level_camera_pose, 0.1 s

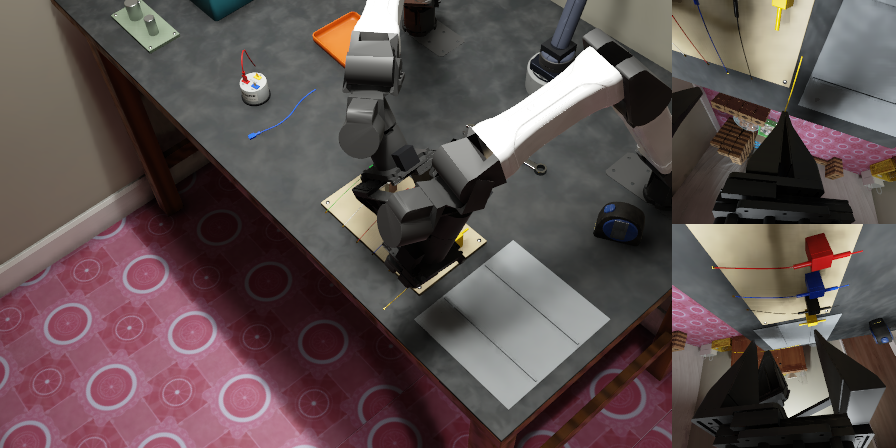R 11 1041 786, 37 81 -45, 77 0 63, 75. L 40 1054 675, -34 94 -5, 62 19 -76, 1. Camera 1933, -7 81 59, 100 9 0
R503760446537581455577500563075 L510763419466594495562519424001

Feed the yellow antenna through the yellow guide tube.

L503767420466594497563520425000
